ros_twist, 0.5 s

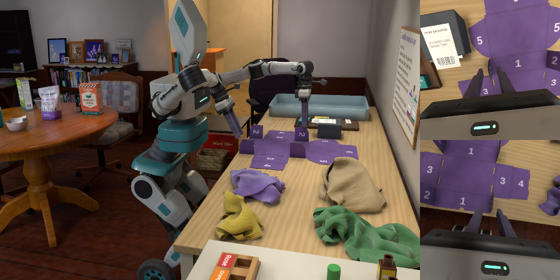R 351 -109 93, 43 3 -90, 4 -100 -1, 40. L 610 127 95, 4 0 -100, 4 -100 0, 40. Base. Camera 793 -1705 609, -32 89 -31, 94 33 -3

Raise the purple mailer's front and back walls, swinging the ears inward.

right_twist: {linear: {x: 0.037, y: 0.001, z: -0.085}, angular: {x: -0.01, y: -0.01, z: 0.00}}
right_gripper: {position: 0.040}
left_twist: {linear: {x: 0.016, y: 0.000, z: -0.094}, angular: {x: 0.00, y: 0.00, z: 0.00}}
left_gripper: {position: 0.040}
cmd_vel: {linear: {x: 0.000, y: 0.000}, angular: {z: 0.000}}
